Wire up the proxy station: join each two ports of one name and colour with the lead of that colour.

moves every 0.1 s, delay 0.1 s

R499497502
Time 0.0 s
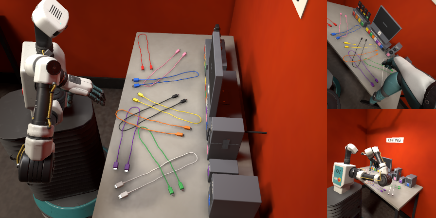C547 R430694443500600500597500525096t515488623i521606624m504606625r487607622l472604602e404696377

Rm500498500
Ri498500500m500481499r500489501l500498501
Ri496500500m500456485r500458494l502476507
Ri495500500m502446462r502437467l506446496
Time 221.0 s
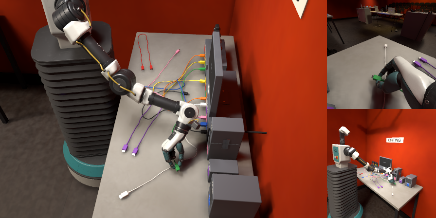C547 R513761418520583448406500465004t515531624i516557625m506544568r490540560l479539555e458711490

hold
R499495503i501493498m500501498r500501499l500501499
R500488506500499500500
R503484514500496500500r499501499l500501499
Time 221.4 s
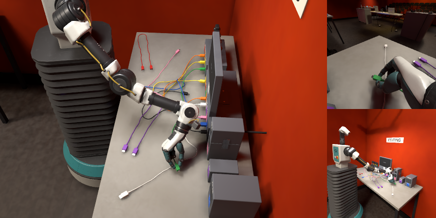C547 R514761419520583448406500465004t515531624i516557625m506544565r490541558l479540553e458711490

R506484524500491500500
R508487534500486500500
R510489540500482500500i501492497r500502499
R511490542500478500500t501510498i501490497m500500499
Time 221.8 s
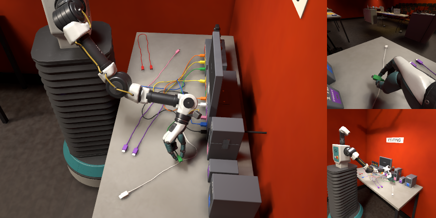C547 R516756427525583450411500454004t515531624i516557626m506545564r490541557l478541552e452717491

R512493544500476500500t501508498i501492497l500500499
R512495544500475500500t501510498i501491497
R512497542500476499500t502511497i502489496r500500499
R511498540500478499500t502510497i502491497m500500499
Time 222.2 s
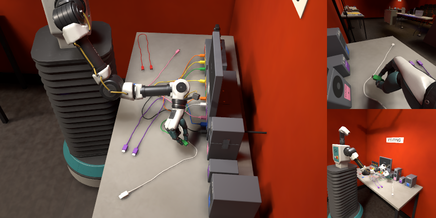C547 R522753445540583461430500428004t515531624i516557626m506545563r490543556l478541551e443725497

R511499538500480500500t501508498i501492498
R510500534500484500500
R509500531500488500500m500500501
R507500523500493500500r500500501
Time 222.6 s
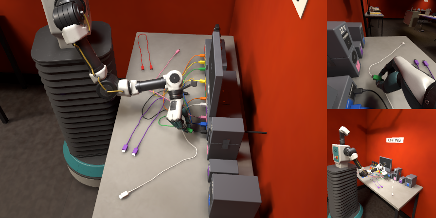C547 R527753461549583474453500412004t515532624i516557626m506545563r490543556l478541551e438730504

R503499512500496499500
hold
R499498500
hold
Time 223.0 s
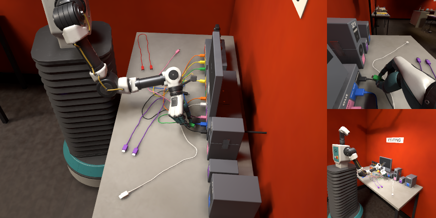C547 R529754467551583477459500409004t515532624i516557626m506545564r490543557l478541551e437731508

B499500501
B496499509
B489498525
B481496542
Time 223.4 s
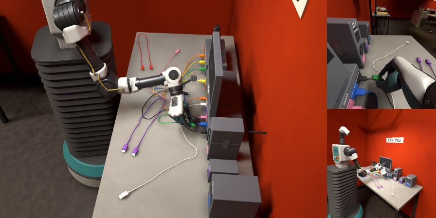C547 R530754468552583478460500408004t515532624i516557626m506545564r490543557l478541551e437731508

B475495554
B471494562
B470493565
B471493562
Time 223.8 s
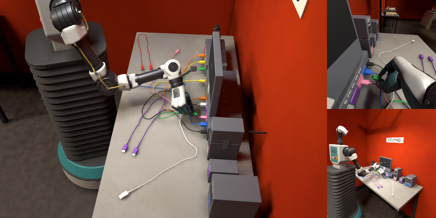C547 R534754485554583486475500403004t515532624i516557626m506545564r490543557l478541551e436731511

B476495553
B482496540
B490498523
hold
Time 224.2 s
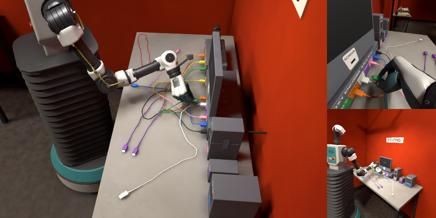C547 R535753504556583495491500400004t515532624i516557626m506545564r490543557l478541551e435731514

hold
hold
hold
hold
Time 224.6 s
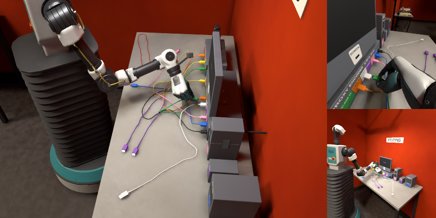C547 R536754507556583496492500400004t515532624i516557626m506545564r490543557l478541551e435731515

hold
hold
hold
R500503514t502507498l501500501
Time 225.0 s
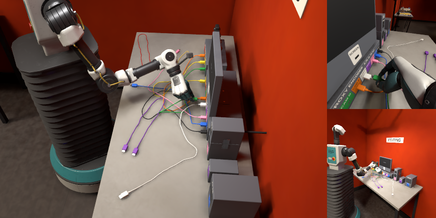C547 R536754506556583496492500400004t515532624i516557626m506545564r490543557l478541551e435731515

R501507528
R505511538500499500500
R509511540
R513510532500499500500
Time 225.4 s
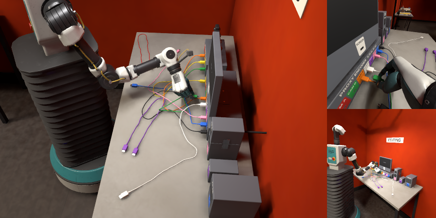C547 R537757515556583496492500400004t516531624i516557626m506545564r490543557l479541552e435731523

R517507521500499500500
R516504509
R512501503
R505499500
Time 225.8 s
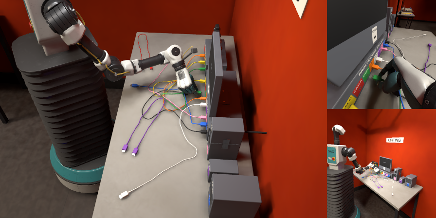C547 R543761525556583496493500400004t516531624i516557626m506545564r490543557l479541552e441727532

hold
hold
hold
hold
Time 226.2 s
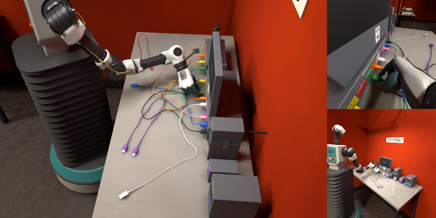C547 R545761525556583496494500400004t516531624i516557626m506545564r490543557l479541552e442727532

hold
hold
R500499501
hold
R500498501
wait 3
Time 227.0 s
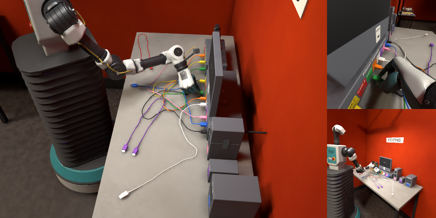C547 R545761525556583496494500400004t516531624i516557626m506545564r490543557l479541552e443726532

R499497500t502509498i502491497r500500499
R499495500m500500499l500500499
R501495500
R502497500
R502498500
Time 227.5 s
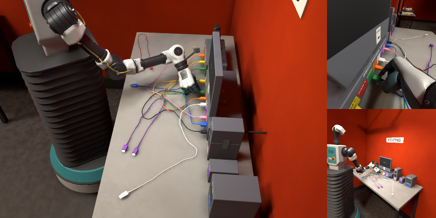C547 R546760525556583496494500400004t516531624i517557626m506545563r490543556l478541551e443726532

R502498500
R503498501
R503498501
hold
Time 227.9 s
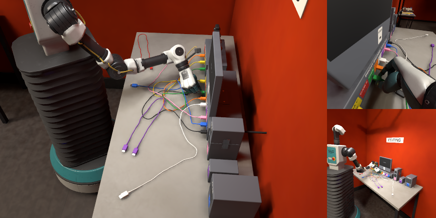C547 R547760525556583496493500400004t516531624i517557626m506545563r490543556l478541551e444725532

Rt502511497i501489496
Rt503513496i502487495
Rt503515495i502485494
R500498500t503517494i503483493
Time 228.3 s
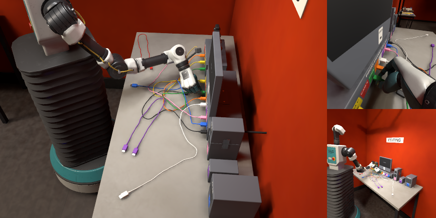C547 R547760525555583496493500400004t516532624i516557626m506545563r490543556l478541551e445725533

Rt504525490i505474488
R501498500500501499500t505530487i506470484
R503498500501502499500t505531486i506469483
R504498501502503498500
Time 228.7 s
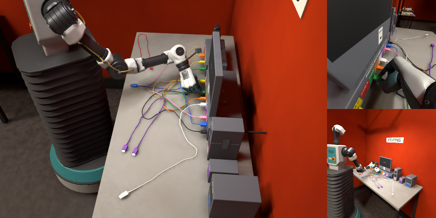C547 R547760525556583496493500400002t515533624i516556626m506545563r490543556l478541551e445725533

R505498501502503497500
R506499502503504497500
R507499503503504497500
R508499503503504498500
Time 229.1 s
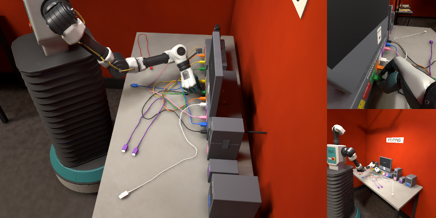C547 R549760525558581496487504401002t514534623i516557626m506545563r490543556l478541551e446724533

R507498503502502498500
R506497502501501498500
R506498502t509528488i507467483
hold
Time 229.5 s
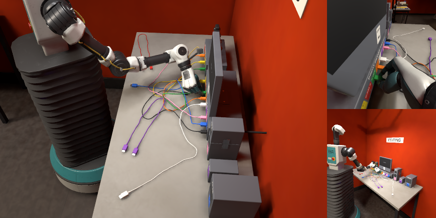C547 R549761525559581495484506401001t513535623i516558626m506545563r490543556l478541551e448723534

hold
R503497501t507522492i505474489
R500497500t502508498i501491497
R500497500t500499500i500501500
R500497501t500497500i500503500
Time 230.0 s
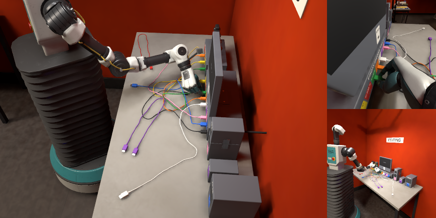C547 R549761525559581496484506401003t513534623i516558626m506545563r490543556l478541551e447723534

R498497501t500495500i499504500
R495495501t501491500i499509499m500499505r500499502l500500503
R487491501500499500500t502495501m500499504r500498506l500499503
R480488501500497500500i500504499m500499507r500498506l501498506
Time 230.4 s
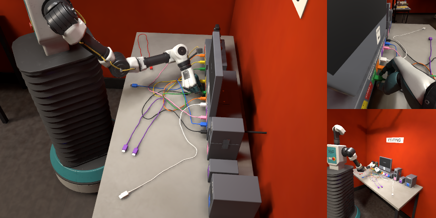C547 R549760525559580496485506401011t513528624i515564626m506544564r490542557l478541551e446724534

R477488502500491500500m500500504r500500502l500499504
R476489502500485500500i500499500m500501504r500499503l500500503
R476490502500478500500m500501503r500499503l500500502
R475491502499474500500m500500502
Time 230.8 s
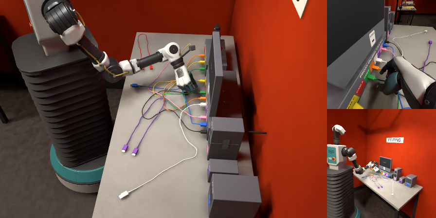C547 R541756526559580503496507400015t514526624i515568625m506544570r490541562l478540557e437730530

R475493503499471500500m500500502r500500502
R476494503499470500500m500500502l501500501
R477495503499469500500
R479496503499469500500
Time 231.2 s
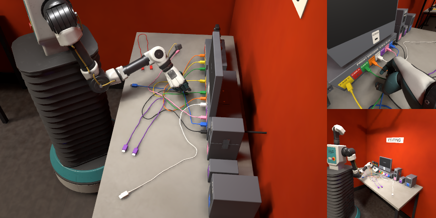C547 R531753528554581525534506406015t514526624i515568625m506544573r490540565l479540559e422736517

R480496503499469500500
R481496504500469500500
R482497504500470500500l500499501
R483498504500470500500
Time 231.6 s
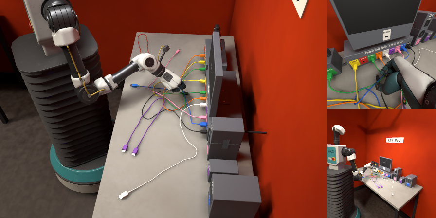C547 R522752530539581544571504430015t514526624i515568625m506544574r490540566l479540559e413735498

R483498504499470500500
R483498504499469500500
R484498505500469500500
R484498505500469500500
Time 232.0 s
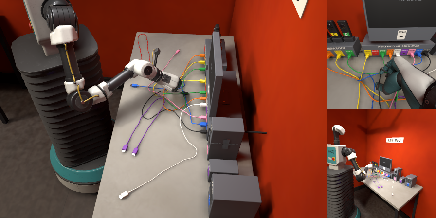C547 R514752531517582555594503465015t515526624i515568625m506544574r490540566l479539560e411725476

R485498505500470500500
R485498505500470500500
R485499505500469500500
R485499505500469499500
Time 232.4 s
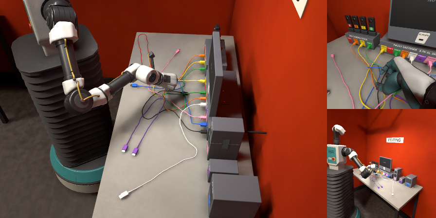C547 R507752534493582557600503507015t515526624i515568625m506544574r490540566l479539560e418709459

R485499505500470499500
R485499505499470500500
R484498506500469500500
R482498507500469500500
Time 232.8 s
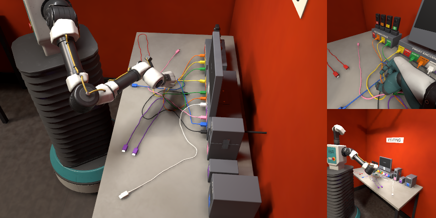C547 R499752535471582549588502548015t515526624i515568625m506544574r490540566l479539560e426699454

R481499508501469499500
R480499509500469499500
R479499509500469499500
R477500509500470500500
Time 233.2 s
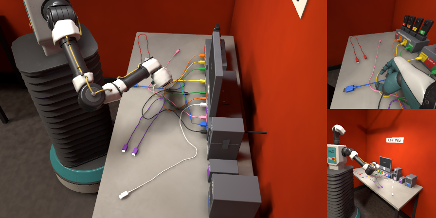C547 R491752537454582533559501580015t515526624i515568625m506544574r490540566l479539560e431705461

R477501509500472500500
R477501508500475500500
R479502507500479500500
R481503506500484500500
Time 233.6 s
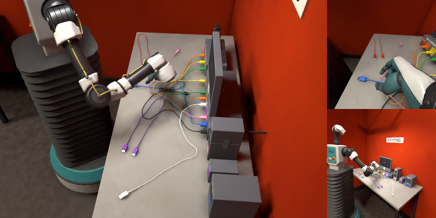C547 R481753540445583513524500597015t515526624i515568625m506544574r490540566l479539560e434715473

R486503505500489500500
R489504504500494500500
hold
hold
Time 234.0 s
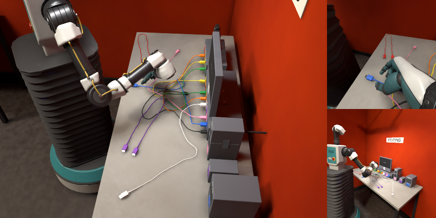C547 R475755542444583504507500600015t515526624i515568625m506544574r490540566l479539560e433720479

hold
hold
R499499501
hold
R499500501
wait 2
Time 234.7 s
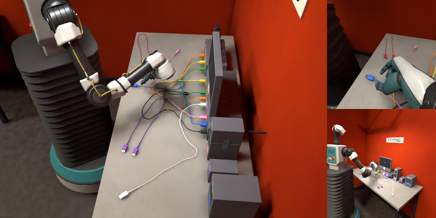C547 R475755542444583504507500600015t515526624i515568625m506544574r490540566l479539560e432721479

hold
R491505504500502500500t500497500i500503500
R483512507500504500500
R478518507500505499500i500502500
R480519506500505499500
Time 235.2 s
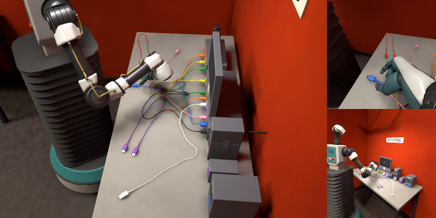C547 R472758543444582505509500600018t514524624i515570625m506544574r490540566l479539560e429722479

R485518505
R492514504500502500500
R497507502
hold
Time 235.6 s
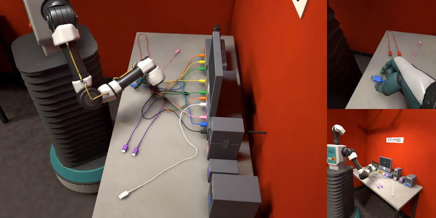C547 R466765545445583508514500599019t514523624i515570625m506544574r490540566l479539560e422725479

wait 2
Rt501501500
R500499500
R501499500
hold
R500498501
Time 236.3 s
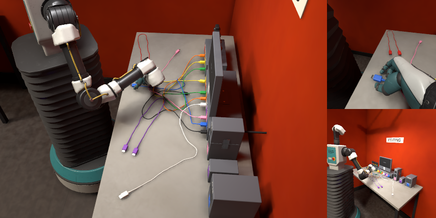C547 R466766545445583508514500599018t515524624i515570625m506544574r490540566l479539560e421725479

hold
Rt500499500
Rt500505500i500495500
R499500501
R498500502t500505500i500495500
R498500502t499505500i500495500
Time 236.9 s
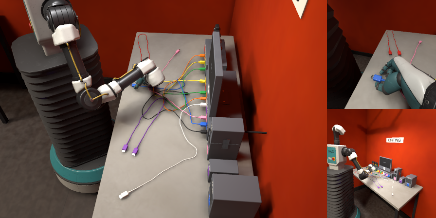C547 R466766545445583508514500599013t516527624i515567625m506544574r490540566l479539560e421725479

Ri500495500
Rt499505500i500495500
Rt499506500i500494500
Rt500507498i501494498l500500499
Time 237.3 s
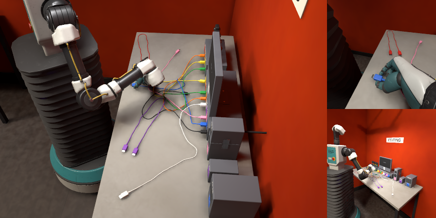C547 R466766545445583508514500599008t516530625i515562626m506544574r490540566l479539560e421725480

R500499501t500513495i502488495m500500497r500500498l500500498
R499490501t501518493i503483493r500500497l501500497
R499479501t500512496i502489496m500500497r500500497
R500470500t500507498i501493498m500500497r500500497l501501497
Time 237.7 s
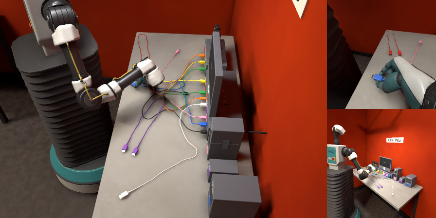C547 R466765545445583508514500599005t515532624i516561625m507544572r490540564l479539558e421725479

R500467501m500500497r500500497
R499476501t501507498m500500497r500500497l500500498
Ri501493498m500500497r500500497l500500498
hold
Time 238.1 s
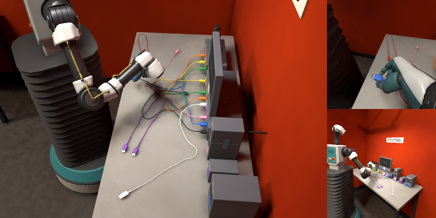C547 R466754545445583508514500599006t515531624i515561625m507544568r490540560l479539555e425719472

Rm500500497r500501498l500501498
hold
hold
Rm500500499r499501499l500501499 B500499499
B499497498
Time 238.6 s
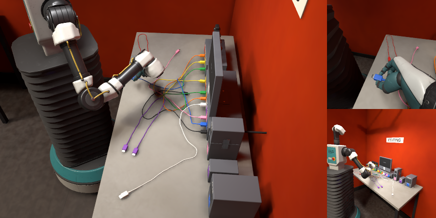C547 R466754545445583508514500599006t515531624i515561625m507544565r491540558l479540552e425719472

B498495496
Rr500502499 B498493495
B497492495
B497491494
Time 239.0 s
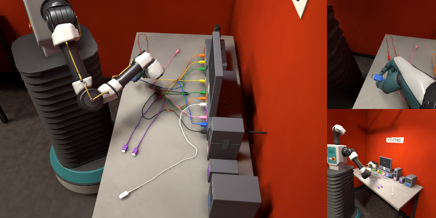C547 R466754542445583509515500599006t515531624i515561625m507545564r490542557l478541552e425719470

B496489493
B496488492
B496487491
B495487490
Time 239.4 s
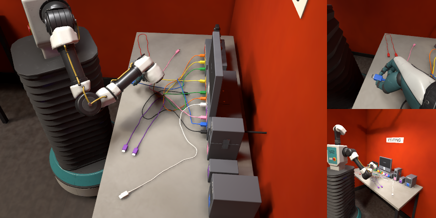C547 R466754536445583510517500598006t515531624i515561625m507545564r490543556l478541551e424719464

B495486490
B495485490
B495484489
B494485489
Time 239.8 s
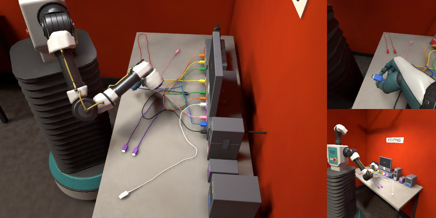C547 R466754527445583511520500598006t515531624i515561625m507545564r490543556l478541551e422719456

B494485489
B495485489
B495485489
B495485490
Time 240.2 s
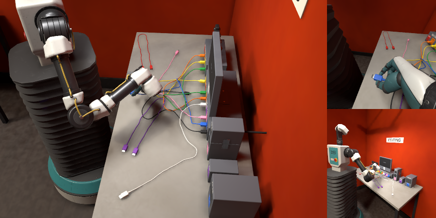C547 R466754517446583513524500597006t515531624i515561625m507545564r490543556l478541551e419719448

B495486491
B496487491
Rt502508498 B496488491
B496489492
